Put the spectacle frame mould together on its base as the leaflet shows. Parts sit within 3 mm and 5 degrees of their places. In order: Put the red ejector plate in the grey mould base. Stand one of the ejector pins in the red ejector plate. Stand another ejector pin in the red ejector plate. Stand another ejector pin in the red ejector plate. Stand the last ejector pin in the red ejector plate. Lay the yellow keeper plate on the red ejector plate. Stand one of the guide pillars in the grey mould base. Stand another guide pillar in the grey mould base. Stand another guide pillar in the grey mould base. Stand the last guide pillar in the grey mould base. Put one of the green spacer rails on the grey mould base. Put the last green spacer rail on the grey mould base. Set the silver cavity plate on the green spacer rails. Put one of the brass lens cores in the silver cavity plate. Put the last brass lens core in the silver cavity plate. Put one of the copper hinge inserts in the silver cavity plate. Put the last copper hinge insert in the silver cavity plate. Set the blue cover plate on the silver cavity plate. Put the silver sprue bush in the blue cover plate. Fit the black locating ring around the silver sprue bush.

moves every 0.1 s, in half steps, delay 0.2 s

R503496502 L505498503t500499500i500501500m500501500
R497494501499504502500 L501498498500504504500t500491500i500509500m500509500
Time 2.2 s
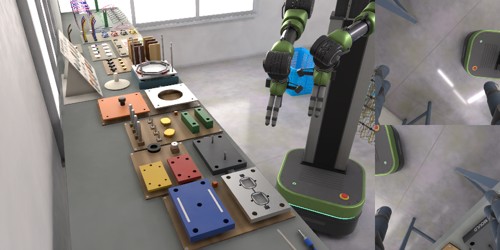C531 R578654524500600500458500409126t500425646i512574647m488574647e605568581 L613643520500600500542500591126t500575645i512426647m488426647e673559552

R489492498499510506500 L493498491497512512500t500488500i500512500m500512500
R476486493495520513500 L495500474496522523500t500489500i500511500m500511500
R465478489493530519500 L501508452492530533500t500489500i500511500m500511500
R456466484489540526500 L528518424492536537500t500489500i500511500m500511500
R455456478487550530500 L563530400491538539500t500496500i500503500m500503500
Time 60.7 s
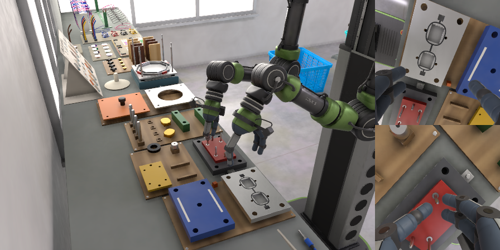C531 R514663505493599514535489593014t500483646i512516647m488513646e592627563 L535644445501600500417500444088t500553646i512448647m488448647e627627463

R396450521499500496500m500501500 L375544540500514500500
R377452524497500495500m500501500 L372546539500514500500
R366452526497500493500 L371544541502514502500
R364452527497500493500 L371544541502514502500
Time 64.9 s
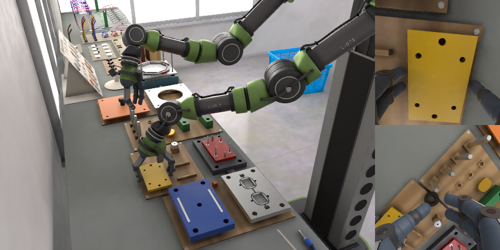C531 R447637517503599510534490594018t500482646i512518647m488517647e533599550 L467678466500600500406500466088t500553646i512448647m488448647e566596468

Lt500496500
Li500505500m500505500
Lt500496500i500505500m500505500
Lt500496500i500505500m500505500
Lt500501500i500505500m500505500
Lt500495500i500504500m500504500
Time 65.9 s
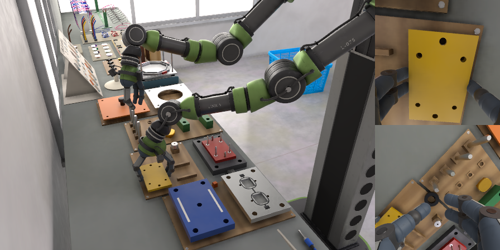C531 R447637517503599510534490594018t500482646i512518647m488517647e533599550 L467678466500600500406500466075t500547645i512455647m488455647e566596468

L506484499m500524497
L512474502
L530464514
L551458529
L579454545
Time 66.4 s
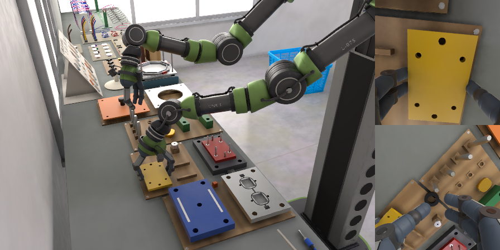C531 R447637517503599510534490594018t500482646i512518647m488517647e533599550 L467677466500600500406500466074t500546645i512455647m488455647e568597468

L599456557
L613458564
L619460567
L618460569
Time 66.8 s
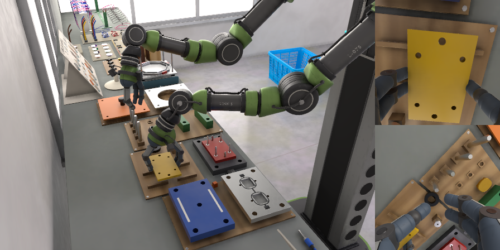C531 R447637517503599510534490594018t500482646i512518647m488517647e533599550 L475671471500600500406500466074t500546645i512455647m488455647e580608469

L618460569
L618460569
L618462569
L613466566
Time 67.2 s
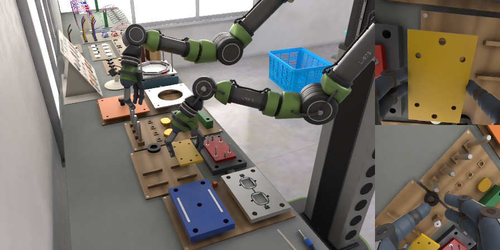C531 R447637517503599510534490594018t500482646i512518647m488517647e533599550 L495664483499600500406500466074t500546645i512455647m488455647e597618472

L606472561
L591486553
L575500544
L551516529
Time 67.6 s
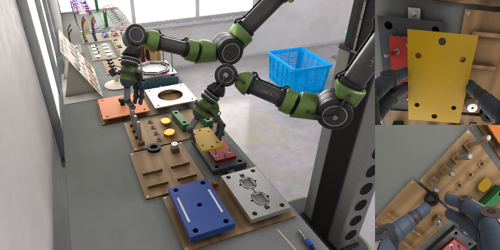C531 R447637517503599510534490594018t500482646i512518647m488517647e533599550 L513659493499600500406500466074t500546645i512455647m488455647e610623473

L533524517
L517520508
hold
hold
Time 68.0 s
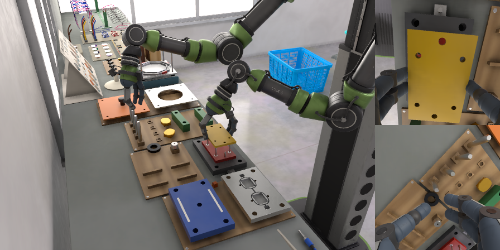C531 R447637517503599510534490594018t500482646i512518647m488517647e533599550 L522660499500600500406500466074t500546645i512455647m488455647e617625472

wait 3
L502498500
L500500500
hold
hold
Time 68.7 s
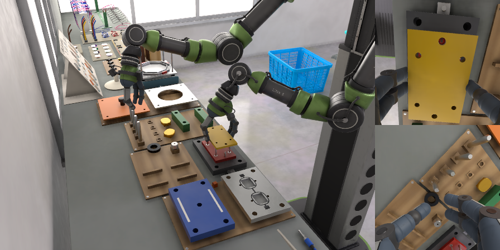C531 R447637517503599510534490594018t500482646i512518647m488517647e533599550 L523662500500600500406500466074t500546645i512455647m488455647e617625472

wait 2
L502500498
L502504500500500498500
L502508500
L502510500
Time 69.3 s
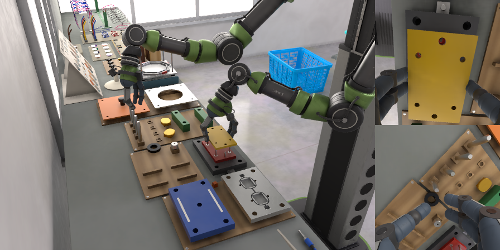C531 R447637517503599510534490594018t500482646i512518647m488517647e533599550 L523663500500600500406500466074t500546645i512455647m488455647e617625472

L502512500
L502514498
L502514498
L502514498
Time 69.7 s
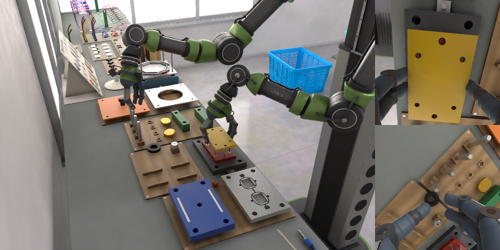C531 R447637517503599510534490594018t500482646i512518647m488517647e533599550 L523664500501600501406501466074t500546645i512455647m488455647e617625472

L502512500
L504512501
L504512501
L502512498
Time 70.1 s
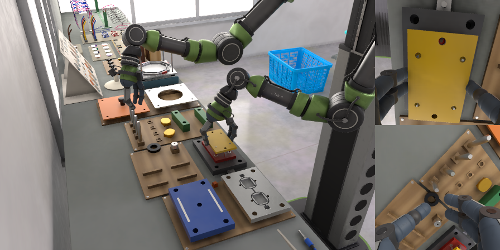C531 R447637517503599510534490594018t500482646i512518647m488517647e533599550 L523667500501600500406501466074t500546645i512455647m488455647e617625472

L502510498
L502510498
L502510500
L502512500
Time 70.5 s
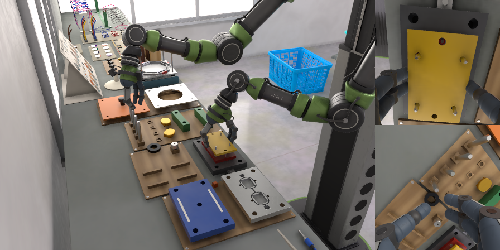C531 R447637517503599510534490594018t500482646i512518647m488517647e533599550 L523669500501600500406501466074t500546645i512455647m488455647e618625472

L502514500
L502514498
L502512498
L502512498
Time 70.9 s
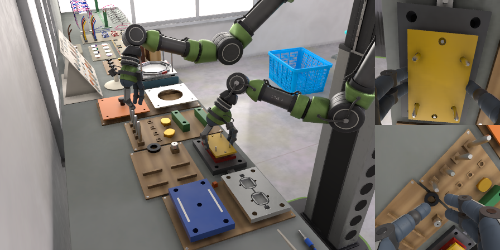C531 R447637517503599510534490594018t500482646i512518647m488517647e533599550 L523672500501600500406501466074t500546645i512455647m488455647e618625472

L502510500
hold
hold
hold
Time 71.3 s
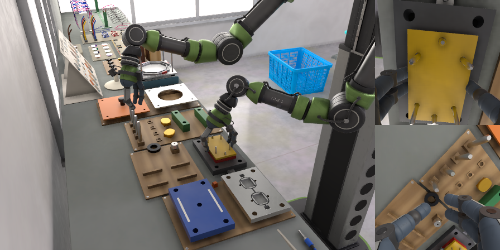C531 R447637517503599510534490594018t500482646i512518647m488517647e533599550 L523674500501600501406501466074t500546645i512455647m488455647e618625472

Lt500479498i500518498m500518498
L504500499500502500500t500493500i500506500m500506500
Lt500501500i500499500m500499500
L502500498500500500500t500502500i500498500m500498500
L502500498500500500500t500502500i500497500m500497500
L502498498t500503500i500496500m500496500
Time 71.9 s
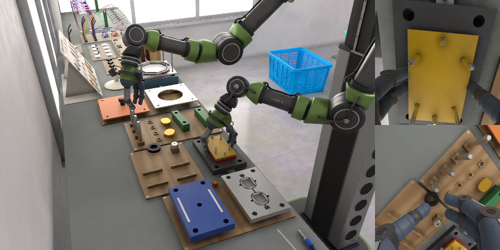C531 R447637517503599510534490594018t500482646i512518647m488517647e533599550 L523674500501600500406501466076t500548645i512454647m488454647e618625472

L502488500t500505500i500495500m500495500
L502474498t500503500i500497500
L506458489500498500500i500498500m500498500
L510446473500496500500
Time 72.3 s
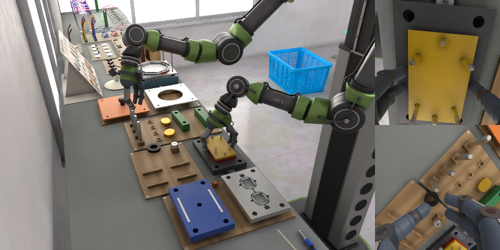C531 R447637517503599510534490594018t500482646i512518647m488517647e533599550 L523674500501600500406501466086t500552645i512450647m488450647e618625472

L520442443500492500500
L530440414500488500500
L539440390500484500500
L542440376500482502500
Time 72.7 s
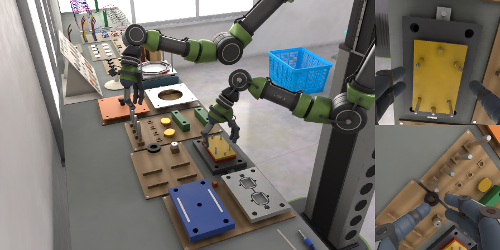C531 R447637517503599510534490594018t500482646i512518647m488517647e533599550 L524666495501600501407501464087t500553645i512449647m488449647e619625471

L545440368498482500500
R502500500 L546440366498482500500
R502512500 L544440366498482500500
R502528500 L545442368498482500500
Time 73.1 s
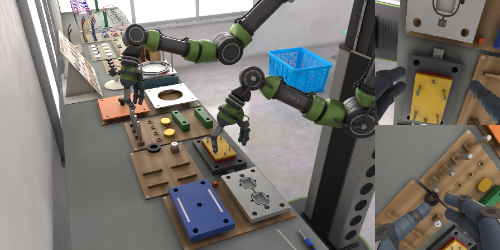C531 R447637517503599510534490594018t500482646i512518647m488517647e533599550 L531656476500600501410501455087t500553645i512449647m488449647e626627466

R504550501 L542444374498482500500
R504564501 L540448384498484500500
R504564501 L533456407498488500500
R502554500 L525468430498492500500
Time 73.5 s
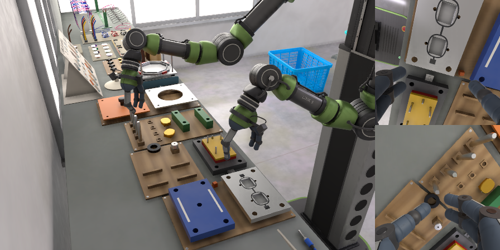C531 R447642517503599510534490594018t500482646i512518647m488517647e534599550 L537647455500600501415501447087t500553645i512449647m488449647e630627464

R502534500 L515480458
hold
L503496495500498502500
L502498498
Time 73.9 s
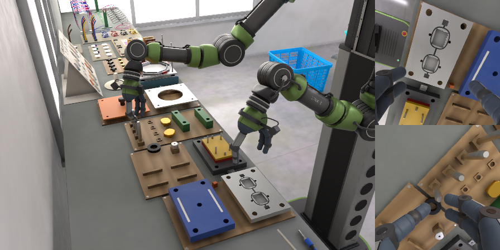C531 R447650517503599510533490594018t500482646i512518647m488517647e535601551 L541643444501600500418501443087t500553645i512449647m488449647e631627463

hold
L502498500500500500500
hold
hold
R502498502
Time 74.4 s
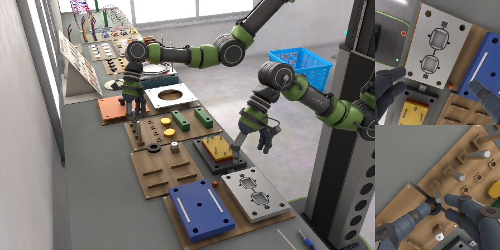C531 R448651517503599510534490594018t500482646i512518647m488517647e535601551 L541642444500600500418500442087t500553645i512449647m488449647e631627463

hold
hold
R502512500
R502528500498500500500
R502548500
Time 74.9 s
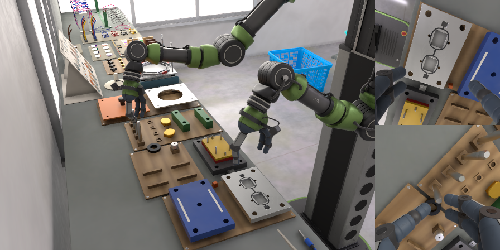C531 R447651517503599510534490594018t500482646i512518647m488517647e535601551 L541642444500600500418500443087t500553645i512449647m488449647e631627463

R502560502
R502556502
R502546500
hold
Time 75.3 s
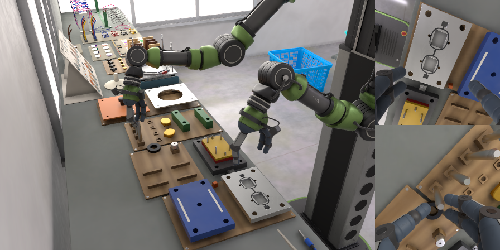C531 R447657518504600509534490594018t500482646i512518647m488517647e535601551 L541642444500600500418500443087t500553645i512449647m488449647e631627463

R504512499
hold
R504500501
hold
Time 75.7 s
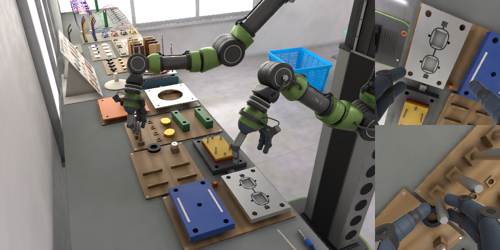C531 R447663518504600509534490594018t500482646i512518647m488517647e535601551 L541642444500600500418500443087t500553645i512449647m488449647e631627463

hold
Rt500506500i500494500m500495500
hold
Rt500506500i500494500m500495500
Rt500506500i500494500m500495500
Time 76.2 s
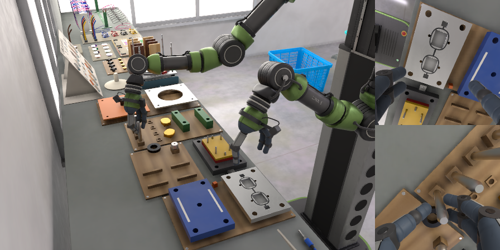C531 R447663518504600509534490594013t500484646i512515647m488515647e535601551 L541642444500600500418500443087t500553645i512449647m488449647e631627463

Rt500506500i500494500m500495500
Rt500502499i500498499m500499499
Rt500504498i500496498m500497499
Rt500508496i500494497m500495498
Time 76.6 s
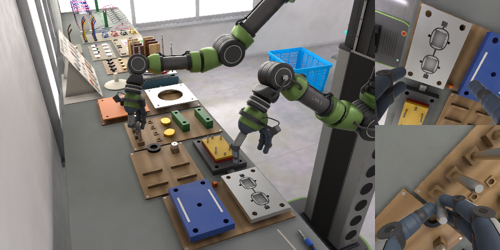C531 R447663518504600509534490594004t500489647i512511648m488511647e535601551 L541642444500600500418500443087t500553645i512449647m488449647e631627463

Rt500510495i500492496m500493497
hold
R502492500t500509496i500492497
R502482500
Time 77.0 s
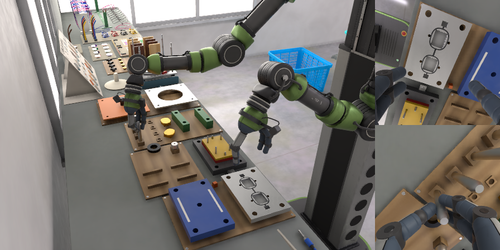C531 R447663518504600509534490594002t500491645i512510646m488510646e535601551 L541642444500600500418500443087t500553645i512449647m488449647e631627463

R502472500
R502466500
R511460496
R524458491
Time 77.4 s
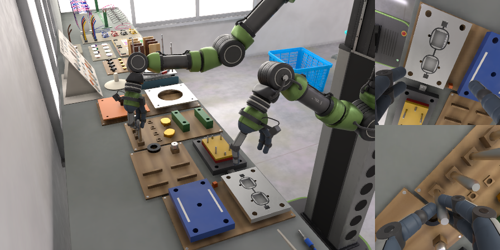C531 R447661518503600509533490594002t500491645i512509646m488510646e535601551 L541642444500600500418500443087t500553645i512449647m488449647e631627463

R551460480
R584468470
R610472459
R630476453
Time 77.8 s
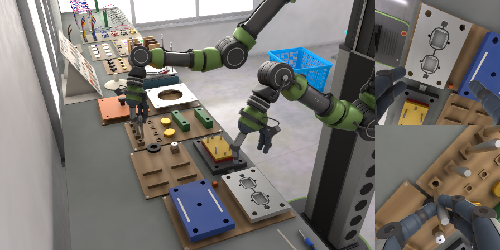C531 R451655516503600509533491594002t500491645i512509646m488510646e538603551 L541642444500600500418500443087t500553645i512449647m488449647e631627463

R639478449
R641480447
R641480447
R641478447
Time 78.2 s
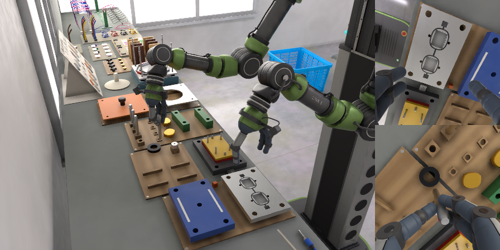C531 R468652510503600509533491594001t500491645i512509646m488510646e552613550 L541642444500600500418500443087t500553645i512449647m488449647e631627463

R643478448
R643480448
R643480448
R641480447
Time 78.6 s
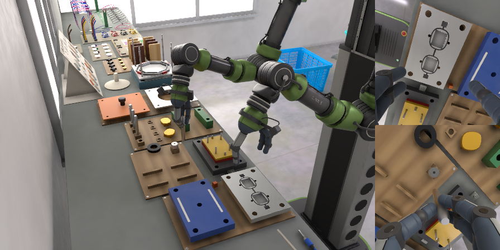C531 R493648500503600509534491594001t500491645i512509646m488510646e567620551 L541642444500600500418500443087t500553645i512449647m488449647e631627463

R639480449
R632484452
R621490456
R608498461
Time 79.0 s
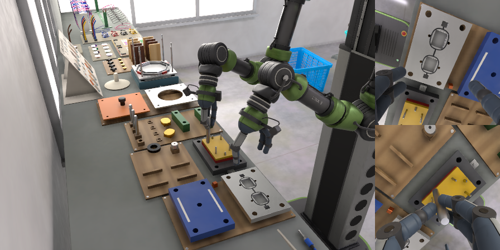C531 R515645492503600509534491594001t500491645i512509646m488510646e579624552 L541642444500600500418500443087t500553645i512449647m488449647e631627463

R592510468
R577522473
R561534480500500500500
R548546485
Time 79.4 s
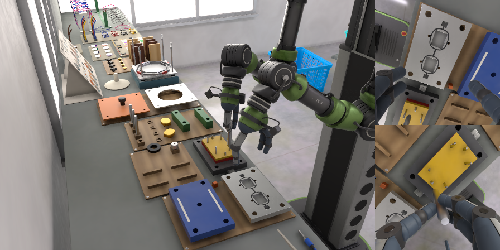C531 R530645486503600509534490594001t500491645i512509646m488510646e587626555 L541642444500600500418500443087t500553645i512449647m488449647e631627463

R535554489
R522554494
R513544497
R506526499
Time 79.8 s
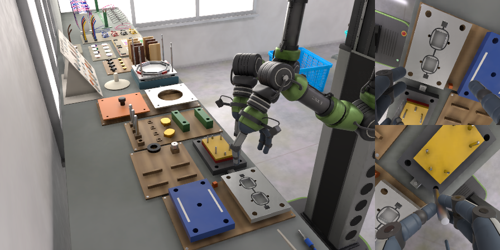C531 R539653483503600509534490594001t500491645i512509646m488510646e591627558 L541642444500600500418500443087t500553645i512449647m488449647e631627463

R502510500500500500500
R502502500
hold
hold
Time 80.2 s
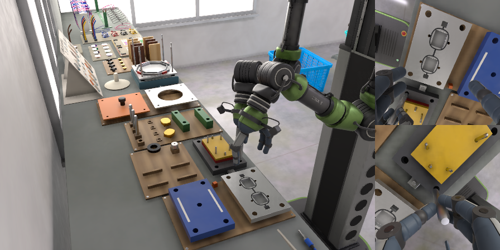C531 R540657482503600509534490594001t500491645i512509646m488510646e593627560 L541642444500600500418500443087t500553645i512449647m488449647e631627463

R502500502502500500500
R502504502504500499500
R501510504505500497500
R502512502505500497500
R502514502
R502512500
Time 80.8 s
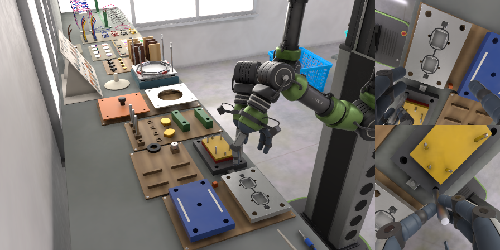C531 R540658482503599511534489594001t500491645i512509646m488510646e593627559 L541642444500600500418500443087t500553645i512449647m488449647e631627463

R502512500
R502512500
R502512502
R502512502
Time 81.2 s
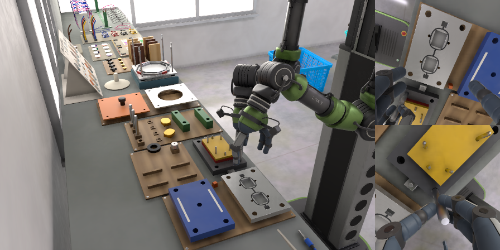C531 R540661483505599513533487593001t500491645i512509646m488510646e592627559 L541642444500600500418500443087t500553645i512449647m488449647e631627463

R502512502
R502512500
R502512500
hold
